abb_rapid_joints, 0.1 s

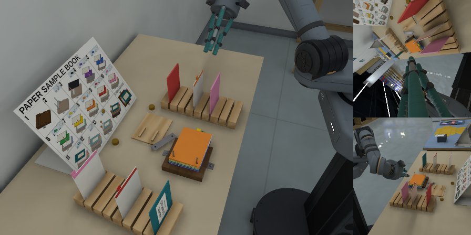R joints 4 57 51 69 -7 124 -101, 513 -193 261, 24 76 -61, -5 -62 -79, 23. Torso joints 845. Base. Camera 514 709 832, 9 -69 -72, -99 -13 0
MoveAbsJ [4.1,56.8,50.9,69.1,-7.4,124.0,-101.3], vmax, fine, tool0;
g_MoveTo 22.9;
Set_torso [845.2];
Set_base [0.0,0.0,0.0];

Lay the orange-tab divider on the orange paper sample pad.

MoveAbsJ [7.2,50.3,52.4,62.8,-10.9,121.9,-106.2], vmax, fine, tool0;
